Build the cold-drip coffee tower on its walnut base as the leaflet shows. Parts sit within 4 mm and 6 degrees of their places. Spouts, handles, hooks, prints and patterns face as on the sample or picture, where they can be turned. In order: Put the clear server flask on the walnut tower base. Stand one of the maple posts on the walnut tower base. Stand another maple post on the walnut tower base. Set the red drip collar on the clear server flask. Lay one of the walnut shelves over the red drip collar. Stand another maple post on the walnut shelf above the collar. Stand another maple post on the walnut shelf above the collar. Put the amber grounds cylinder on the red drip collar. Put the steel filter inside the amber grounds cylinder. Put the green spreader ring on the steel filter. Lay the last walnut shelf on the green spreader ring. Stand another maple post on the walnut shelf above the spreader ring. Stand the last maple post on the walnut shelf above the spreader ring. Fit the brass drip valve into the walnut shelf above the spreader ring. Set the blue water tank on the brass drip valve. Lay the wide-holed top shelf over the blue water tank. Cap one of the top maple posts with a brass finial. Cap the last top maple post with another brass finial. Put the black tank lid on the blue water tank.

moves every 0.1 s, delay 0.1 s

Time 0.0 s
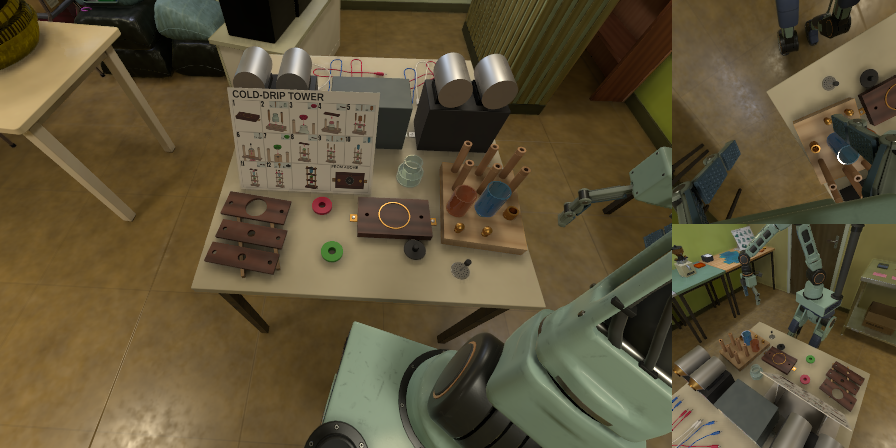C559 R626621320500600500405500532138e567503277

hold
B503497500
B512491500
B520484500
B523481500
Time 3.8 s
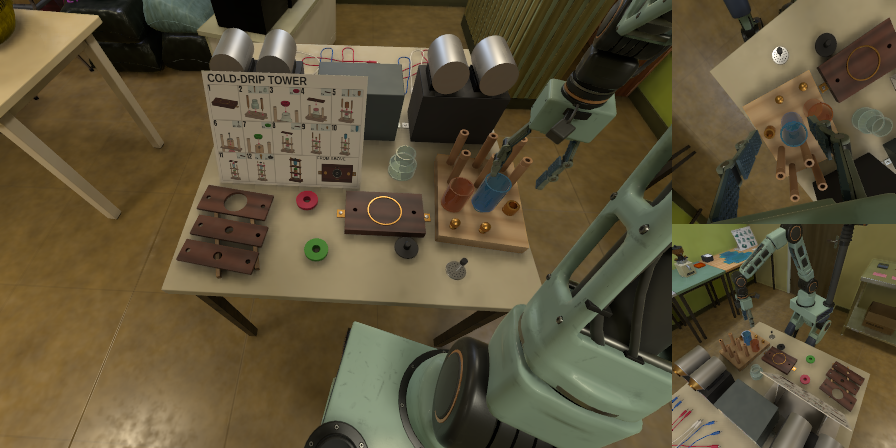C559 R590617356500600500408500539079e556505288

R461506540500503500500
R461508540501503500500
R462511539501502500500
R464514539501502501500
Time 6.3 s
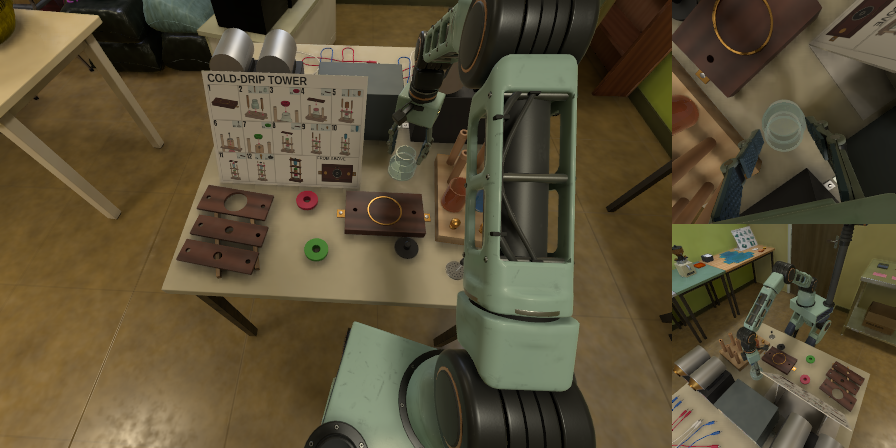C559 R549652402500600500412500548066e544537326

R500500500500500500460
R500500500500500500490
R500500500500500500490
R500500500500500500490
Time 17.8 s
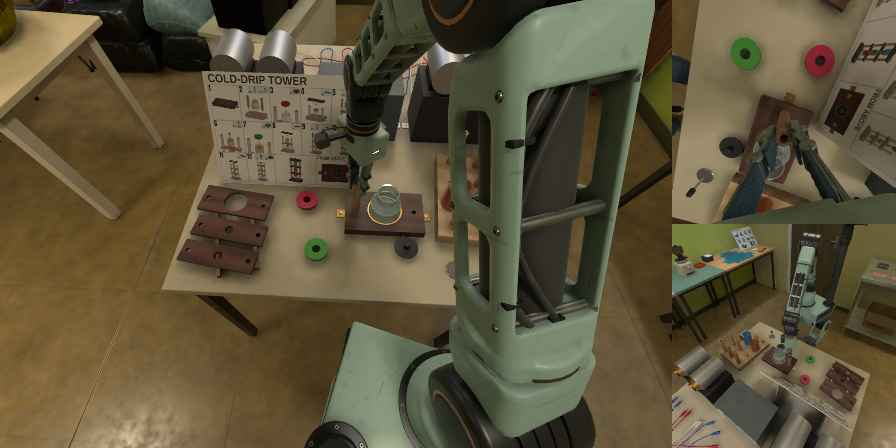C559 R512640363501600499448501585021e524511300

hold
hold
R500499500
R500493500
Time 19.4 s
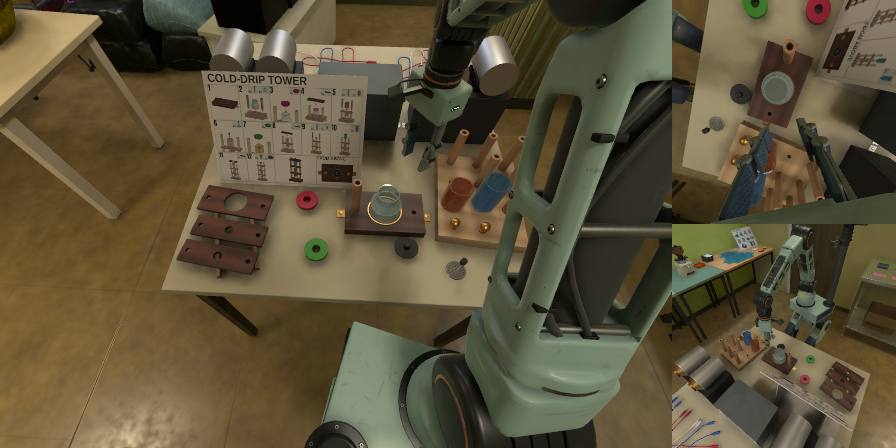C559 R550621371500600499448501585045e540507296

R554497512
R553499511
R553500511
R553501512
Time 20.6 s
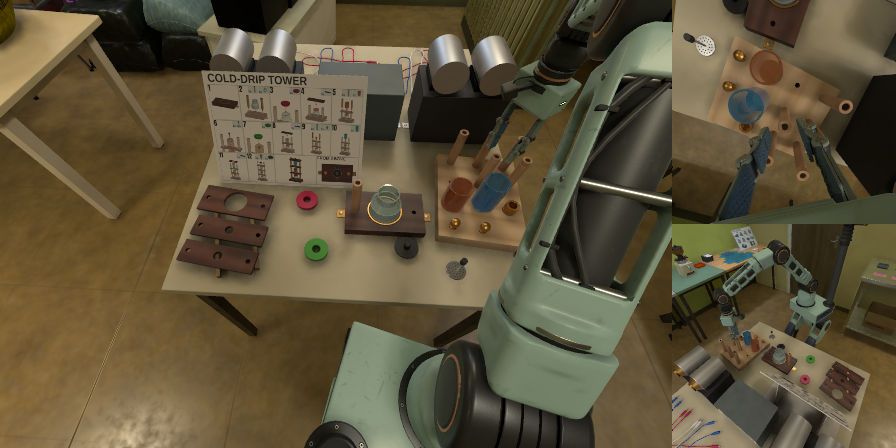C559 R599628381500600500448500585045e560522311

hold
hold
R500504501
R500510501
R500517501
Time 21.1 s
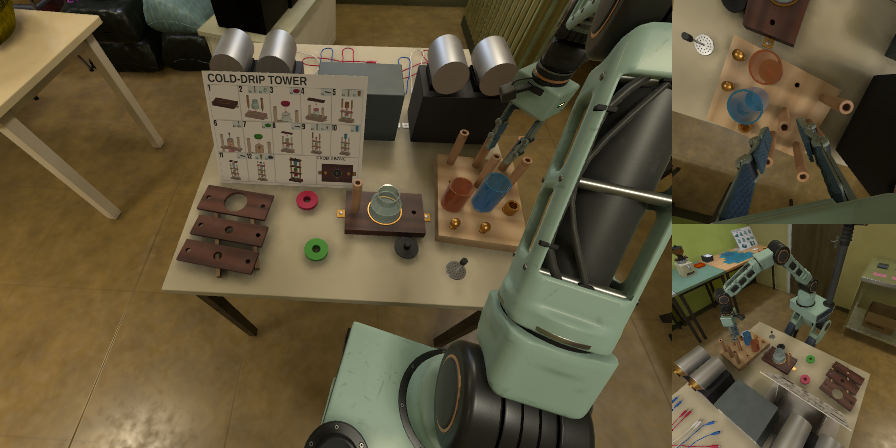C559 R599629381500600500448500585045e561522312

R500521500
R500519499
R500513500500500500460
R500507500500500500460
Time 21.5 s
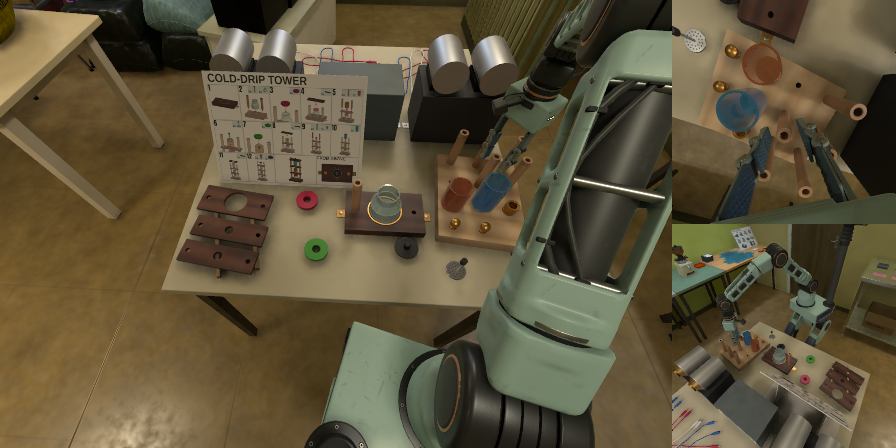C559 R599637381500600500448500585045e562525314

R500503500500500500460
R500501500500500500461
R500500500
hold
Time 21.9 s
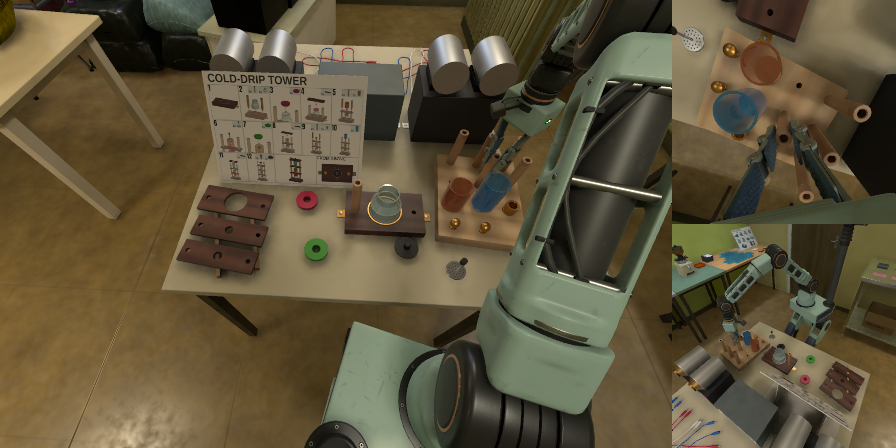C559 R599638381500600500448500585022e562525314

hold
hold
hold
R500493500
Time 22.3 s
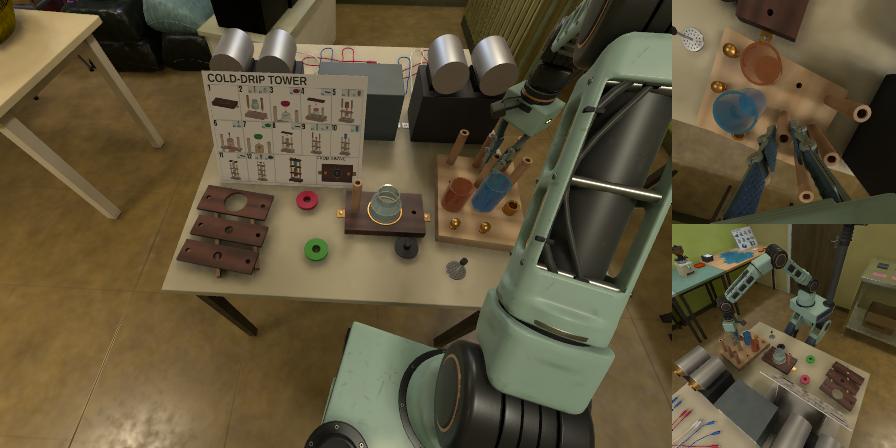C559 R599638381500600500448500585021e562525314

R499486500
R496478501
R489475502
R473476504
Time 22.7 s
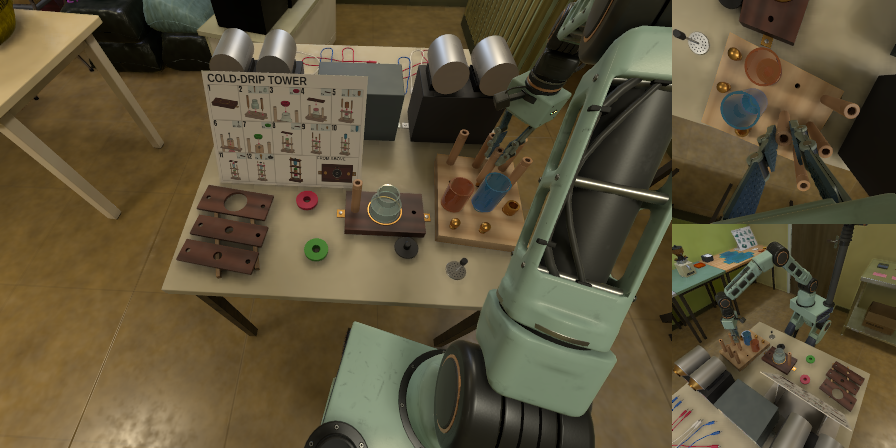C559 R597630382500600500448500585021e559522312

R459481504
R450486502
R448490498
R450495488
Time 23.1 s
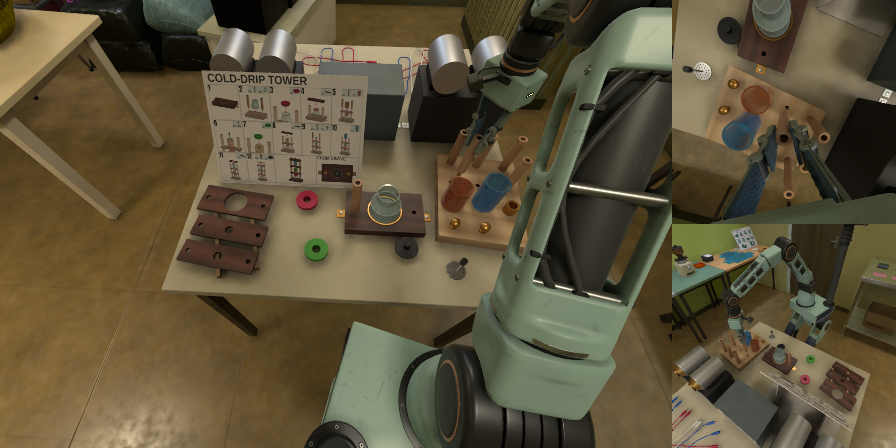C559 R577623382500600500448500585021e550516307

R454499477
R460504468
R465510462
R471515463
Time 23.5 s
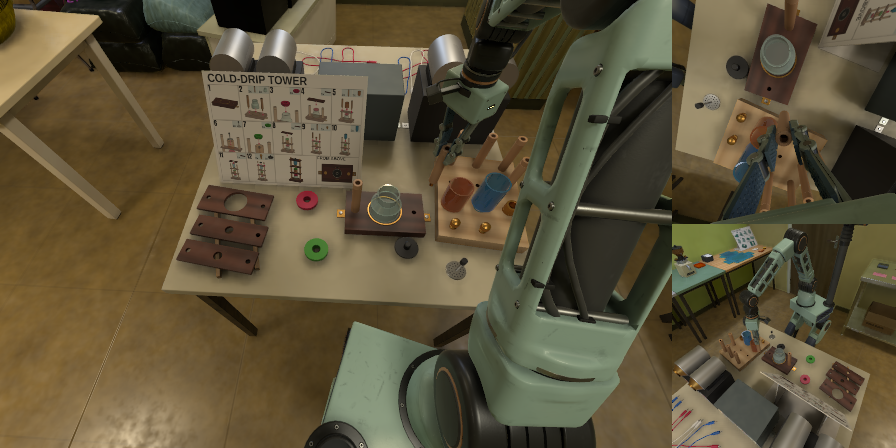C559 R559625370500600500448500585021e542508297

R476519468
R485518480
R494514492
R498508498
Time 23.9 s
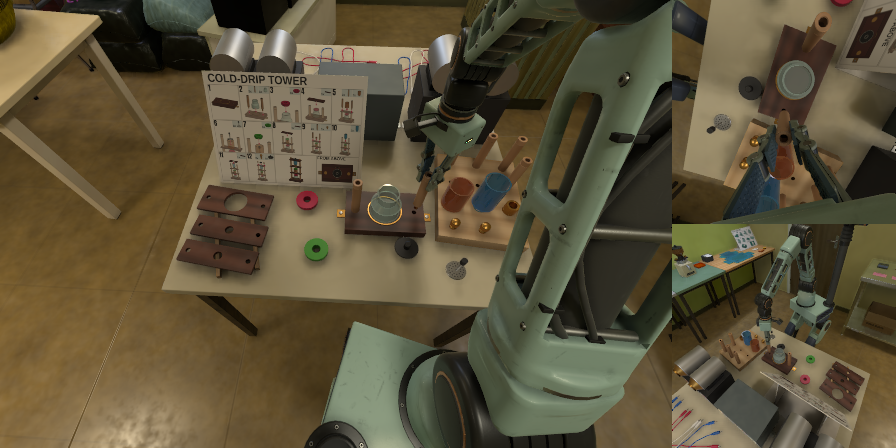C559 R552632360500600500448500585021e540506294

hold
hold
hold
R500502501
R500504501
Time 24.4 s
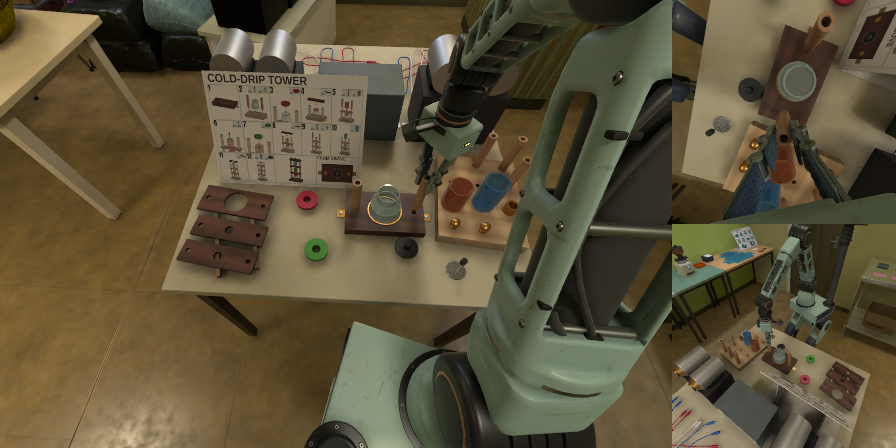C559 R552633360500600500448500585021e540506295

R501506500
R501506500
R500507500500500499500
R499507500
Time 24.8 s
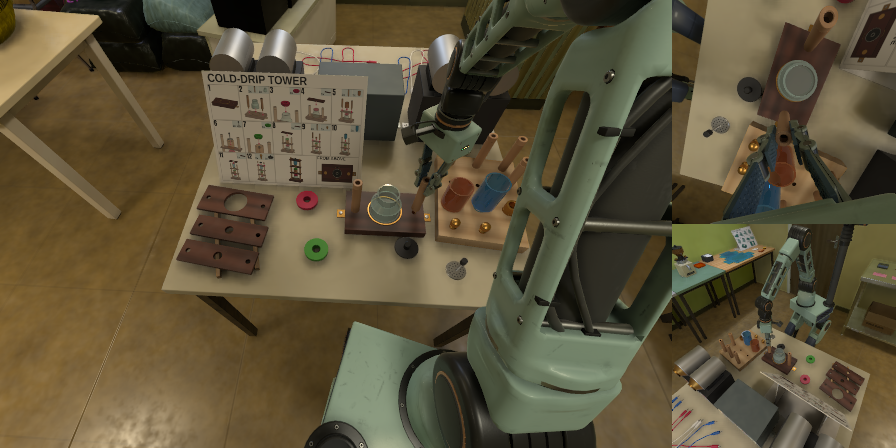C559 R552635360500600500448500585021e540507296

R500511499
R500515499
R500517499
R500520499
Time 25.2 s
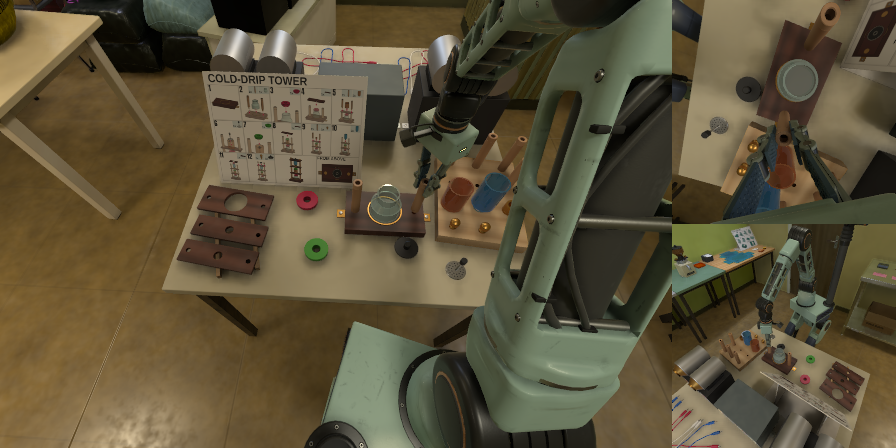C559 R552637361501600500448500585021e540508298

R500522499
R500523499
hold
hold
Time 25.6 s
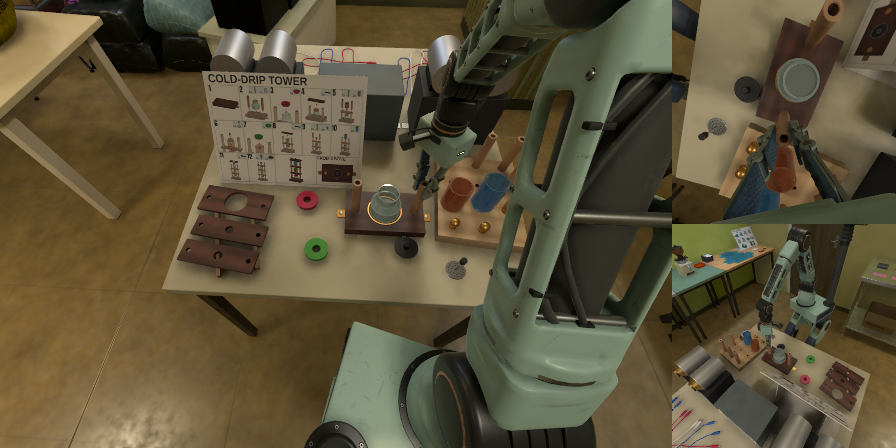C559 R552639361501600500448500585021e540509300

hold
R500508499
R500501500499500500510
R500500500
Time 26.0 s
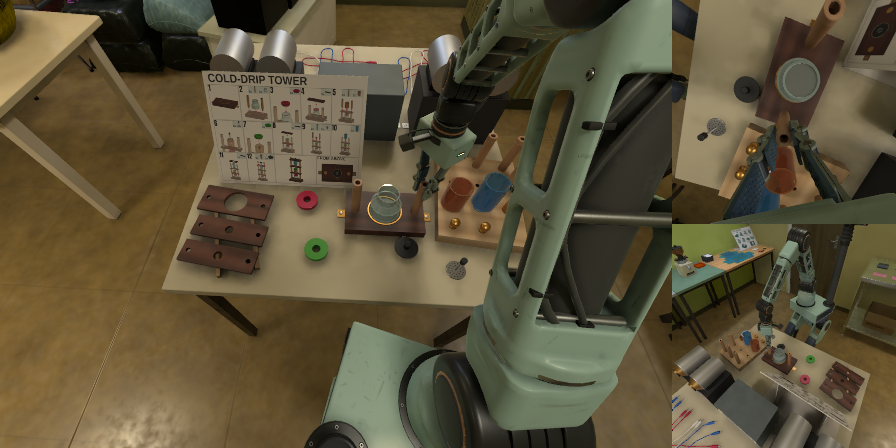C559 R552639360501600500448501585021e540509299

hold
hold
R500499500
R500496500
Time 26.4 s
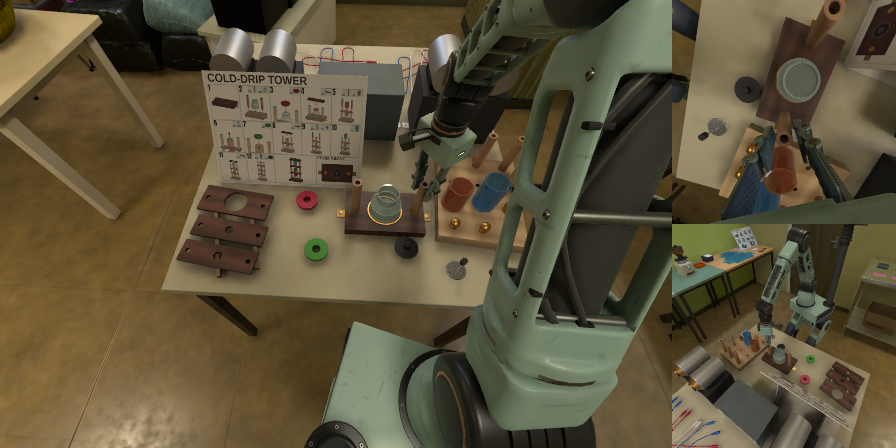C559 R552639360501600499448501585032e539509298

R500491500
R500485500
R500481500501500501500
R500484500
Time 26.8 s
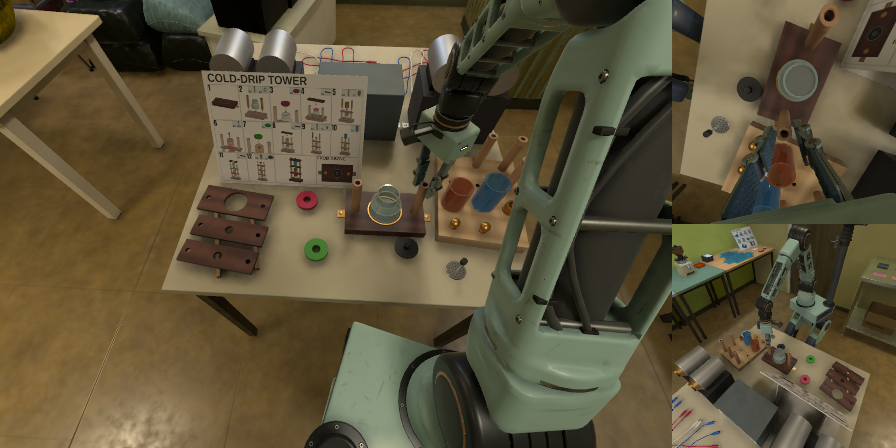C559 R552633360500600500448500585032e540506295

R500489499
R500495500
R500498500
R500500500
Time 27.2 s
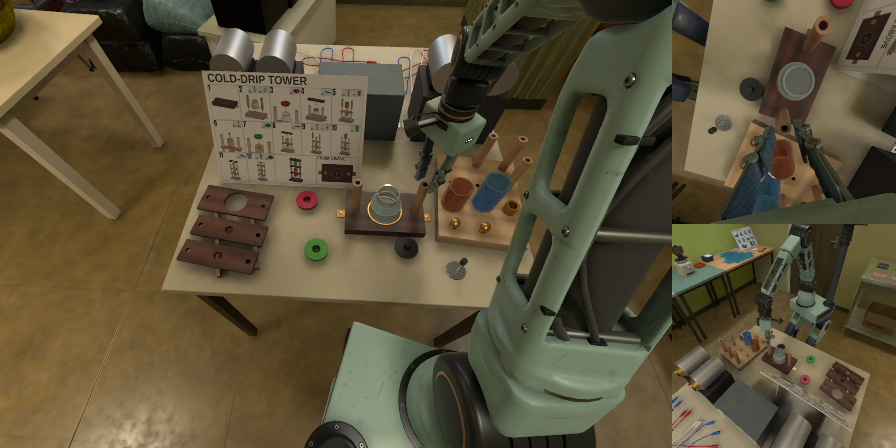C559 R552630360500600500448500585032e540505293

R500500500500500500468
hold
hold
hold
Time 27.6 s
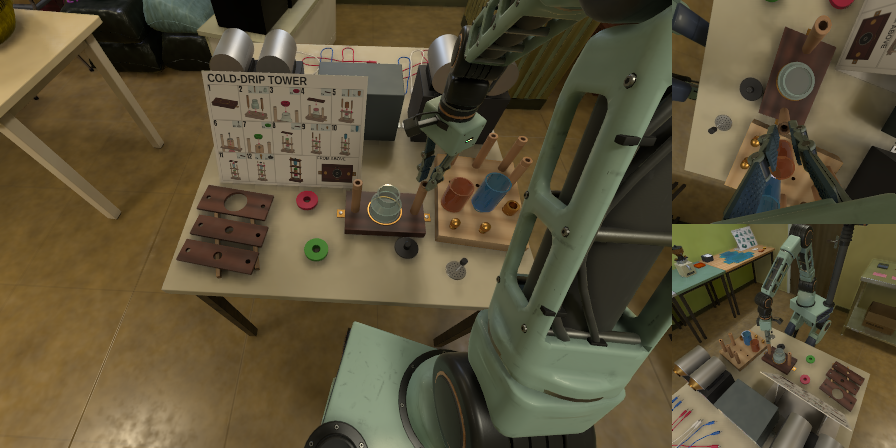C559 R552630360500600500448500585006e540505293

hold
hold
hold
R500503500
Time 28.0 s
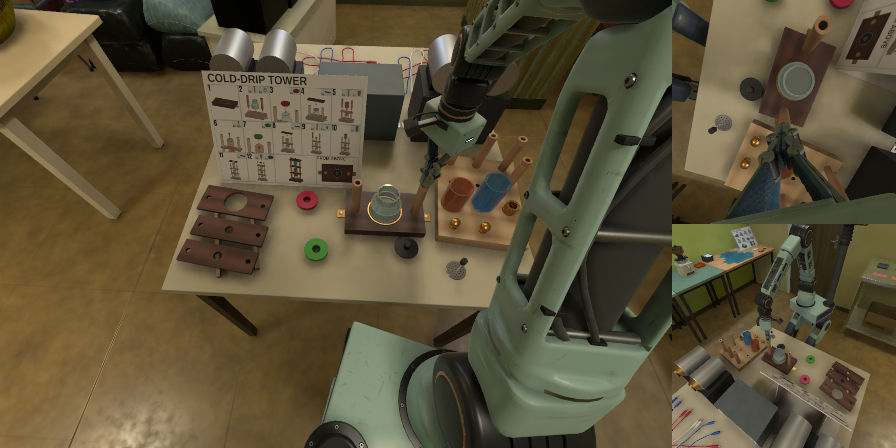C559 R552630360500600500448500585000e540505293

R500507499
R499510499
R499510499
R499514499
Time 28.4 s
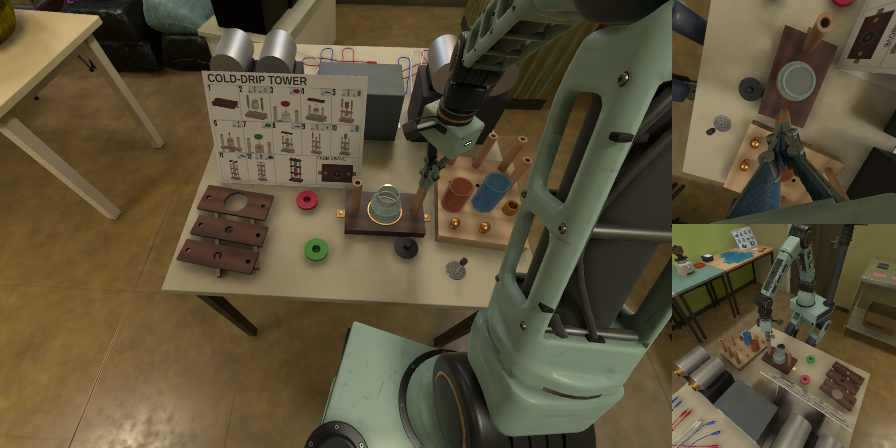C559 R552632360500600501448499585000e540506294

R499519499
R499522498
R499524498
hold
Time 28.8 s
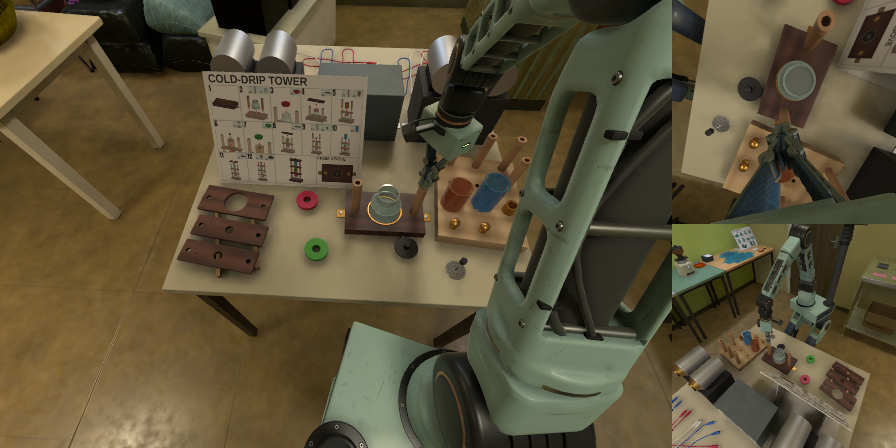C559 R552633361500600501448499585000e540506296

hold
R499516498
R499509498
R497498498
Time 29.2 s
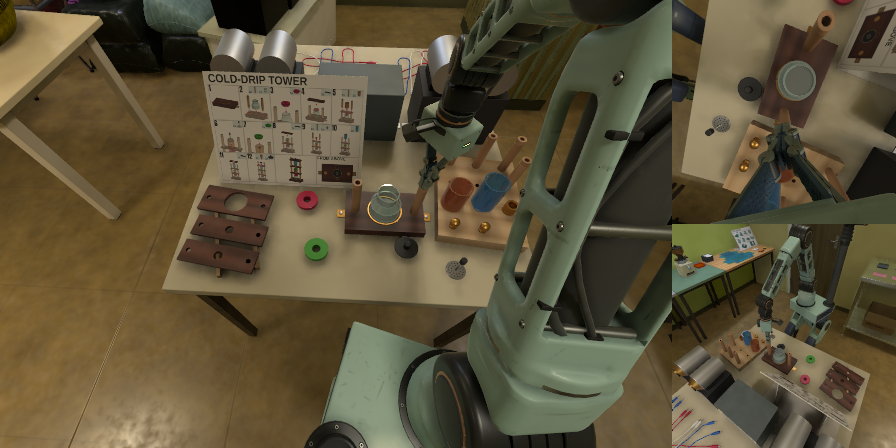C559 R552633360500600501448500585000e540506294

R493487498
R479479500
R465480502
R454487502
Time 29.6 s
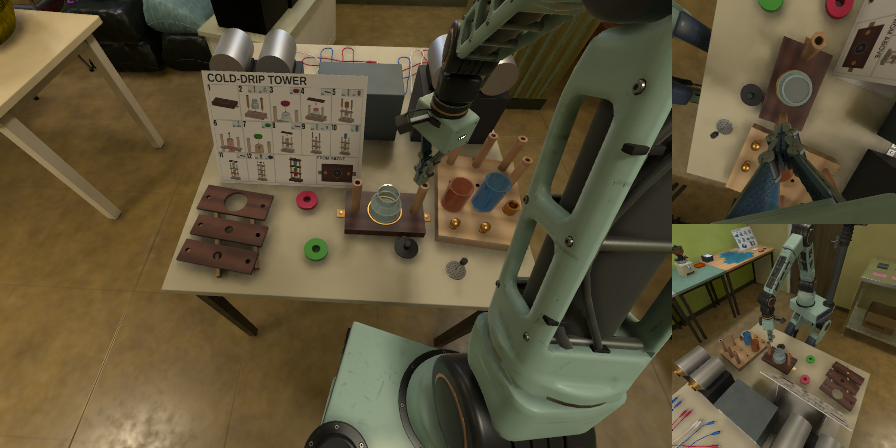C559 R543626360500600500448500585000e537504289

R450493502499500500540
R448497503500500500540
R447500504500500500540
R447505504500500500540
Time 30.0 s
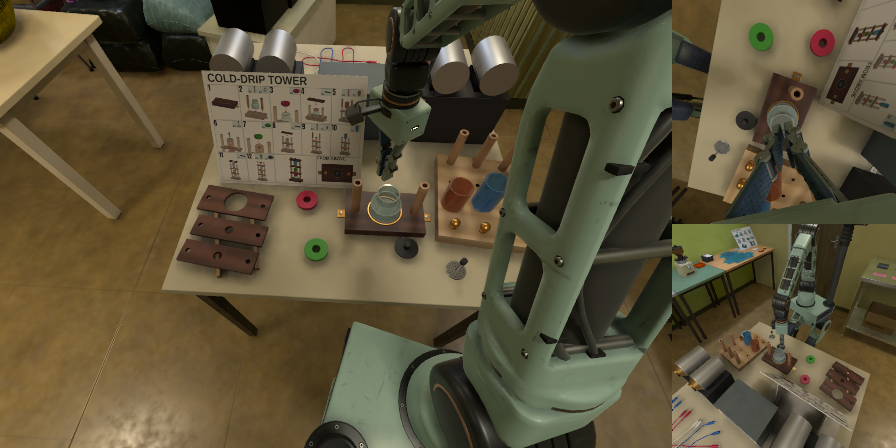C559 R521624361500600500448500585018e530504289

R448509506500500501540e477509510
R449515507500500501540
R452521509500500500533
R459529511
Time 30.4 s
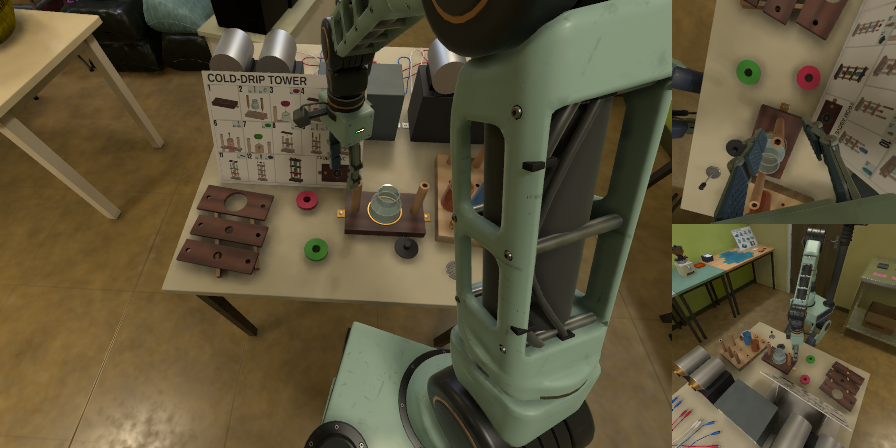C559 R499630364501600499448501585075e519510296

R463535513
R468540514
R472542514
R477542512
